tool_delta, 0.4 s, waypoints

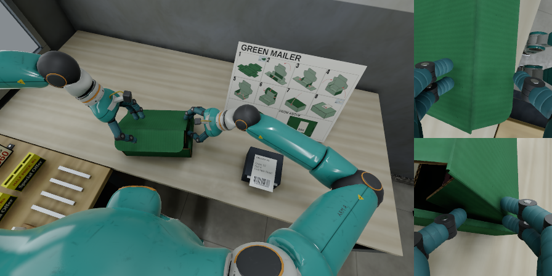R -53 590 364, -70 65 30, -9 -49 86, 38, tips 0 -27 145, 12 27 147, -12 29 147. L -212 510 309, 37 93 -2, -2 -1 -100, 66, tips 0 43 145, 12 -40 146, -12 -41 146. Base. Camera 706, 1 88 47, 100 -1 0

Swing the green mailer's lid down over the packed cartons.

R499509474500500501489t500505499i500495499m500494499 L522495532492500497501t500501500i500500500m500500501 B500500500
